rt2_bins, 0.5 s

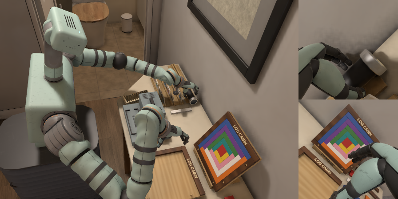R 458 -297 259, 0 0 -100, 100 0 0, 81, tips 13 -10 103, 18 89 104, 3 90 105. L 752 140 34, 26 -1 -97, -97 2 -26, 48, tips 12 -9 104, 18 -69 105, 4 -69 106. Base. Camera 206 -782 1013, 22 67 -71, 96 -26 5

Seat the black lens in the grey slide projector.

0 128 128 128 128 128 128 0 128 128 128 128 128 128 128 128 128 127 128 126 128 128 128 104 128 128 128 128 128 128 128 128 128 128 128 128
